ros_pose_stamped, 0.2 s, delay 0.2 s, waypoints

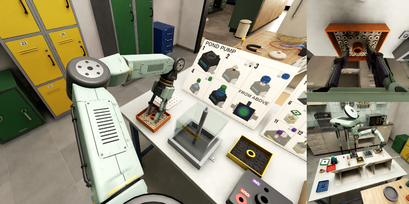R 700 -1 49, -34 34 -87, -70 -72 0, 47. Base. Head 0 44. Camera 239 0 557, 73 0 -69, 0 -100 0
pose: {position: {x: 0.7000, y: -0.0012, z: 0.0485}, orientation: {x: -0.897, y: 0.365, z: 0.231, w: 0.096}}
gripper: {position: 0.0475}
base: {forward: 0.0000, left: 0.0000, turn_left: 0.000}
head: {pan: 0.000, tilt: 0.759}

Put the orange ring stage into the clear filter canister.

pose: {position: {x: 0.7000, y: -0.0011, z: 0.0435}, orientation: {x: -0.897, y: 0.367, z: 0.229, w: 0.096}}
